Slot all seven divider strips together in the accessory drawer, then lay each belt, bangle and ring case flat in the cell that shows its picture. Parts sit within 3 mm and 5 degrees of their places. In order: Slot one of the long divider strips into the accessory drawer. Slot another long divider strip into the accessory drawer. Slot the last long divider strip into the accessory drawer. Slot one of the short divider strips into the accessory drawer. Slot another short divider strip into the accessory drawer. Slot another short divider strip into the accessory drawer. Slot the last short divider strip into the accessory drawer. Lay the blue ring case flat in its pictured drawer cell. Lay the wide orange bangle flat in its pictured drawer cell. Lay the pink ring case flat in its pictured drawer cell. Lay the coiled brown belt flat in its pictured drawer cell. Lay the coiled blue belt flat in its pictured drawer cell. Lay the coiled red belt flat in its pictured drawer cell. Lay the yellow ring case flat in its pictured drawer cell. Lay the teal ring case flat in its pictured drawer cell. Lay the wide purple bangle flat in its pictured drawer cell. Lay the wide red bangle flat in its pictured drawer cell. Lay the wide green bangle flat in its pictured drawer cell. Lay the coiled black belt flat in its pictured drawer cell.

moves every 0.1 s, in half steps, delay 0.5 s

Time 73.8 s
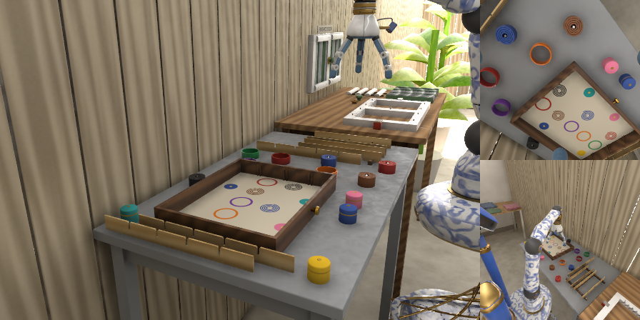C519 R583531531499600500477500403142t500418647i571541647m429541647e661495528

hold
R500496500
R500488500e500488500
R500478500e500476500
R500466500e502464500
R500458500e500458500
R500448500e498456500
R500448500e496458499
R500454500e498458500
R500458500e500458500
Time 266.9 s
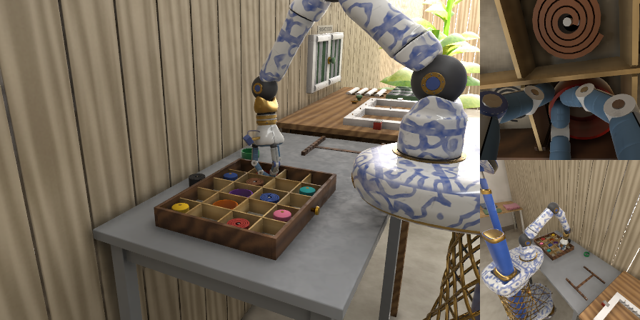C519 R522604523505598483466518592009t500485646i509506645m491506646e560475512

R500498502i503500501
R498494502i503501501m498501501
R497494504
R500494502i500501500
R500496502m500500499
Ri499500499
R500498500
hold
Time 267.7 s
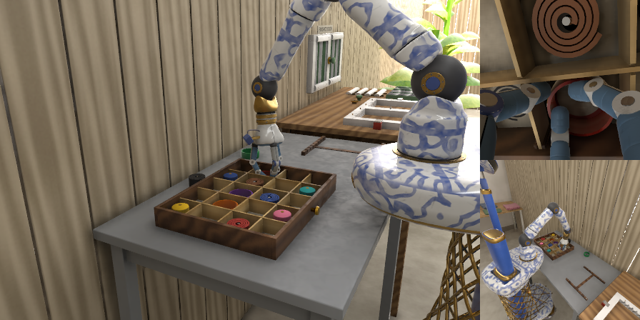C519 R522603523505598483466518592021t500482646i516509647m484509647e560474512

hold
R502478500
R499456506
R496448534504498501500
R489456565506496501500
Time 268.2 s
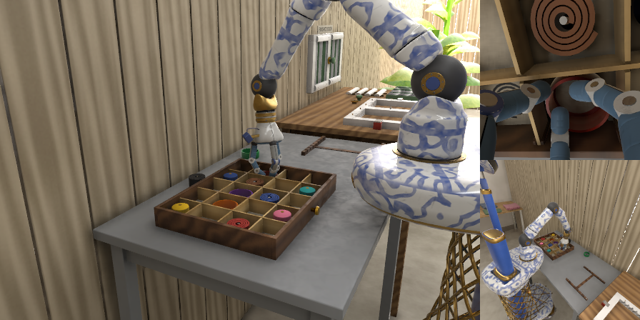C519 R521602524505598483466518592021t500482646i516509646m484509646e561474512

R483472597506496503500
R480490616508494503500
R481498627510494503500
R479500626512494504500
R479500626511494506500
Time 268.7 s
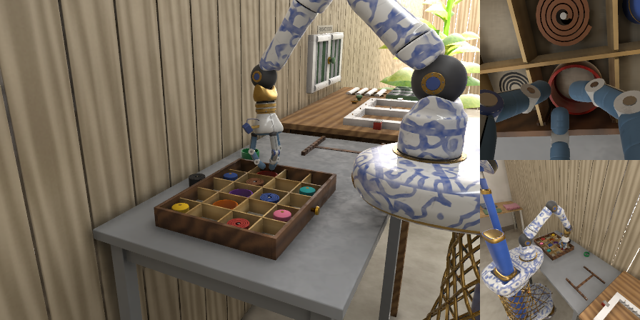C519 R521594527504599484465516592021t500482646i516509646m484509646e564470510

R480502622511494506500
R483508615511494506500
R483516595509494505500
R487524567
R492530541504498503500
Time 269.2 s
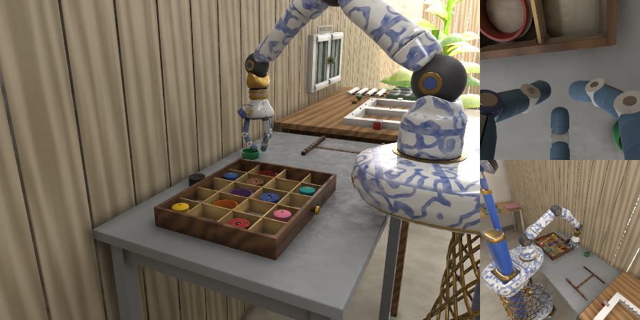C519 R516591558503600491460509591021t500482646i516509646m484509646e563478521

R496520518
hold
R500500500502500500500
hold
R500504500
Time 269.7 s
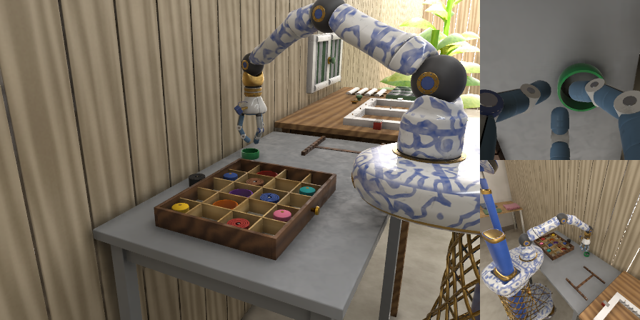C519 R512594586499600498456501590021t500482646i516509646m484509646e561495532

R500518500
R500534500
R502540500502500500500
R502534500t500502500i499499500m501499500
R502520498t500505500i497498500m503498500
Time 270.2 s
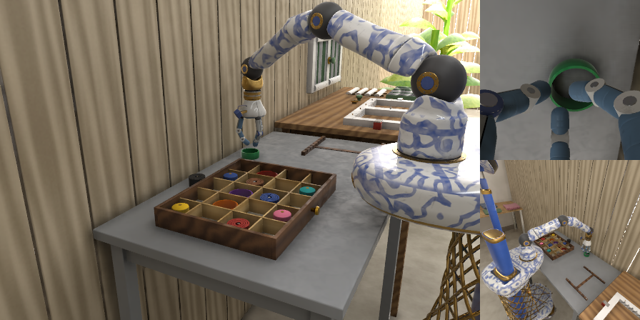C519 R511597588499600500455500590021t500482646i516509646m484509646e560498533

R500508498
R503504496t500505500i497498500m503498500
R503504496t500499500i497498500m503498500
Ri497497501m503498501
Ri497497501m503497501
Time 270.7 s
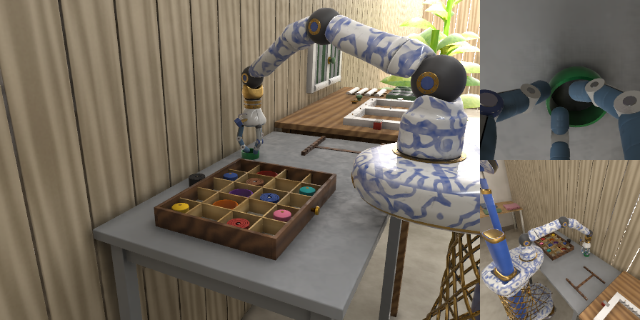C519 R512604588499600500456499590021t500482646i516509646m484509646e559501534

Ri496497500m504497500
Ri495497500m505497500
Ri495497500m505497500
Ri496497500m505497500
Rt500506498i494497496m506497496
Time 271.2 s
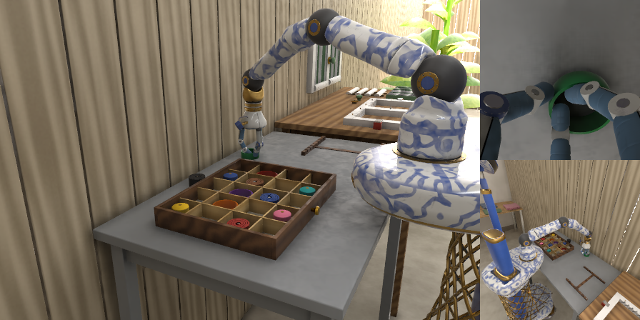C519 R512606587499600501456499590012t500485647i511507646m489507646e559501534

Rt500505500i497499499m503498499
Rt500502500i495498498m505498498
Rt500504498i490495495m510495495
Rt500508495i485492491m515492491
Rt500510494i483491489m516491489
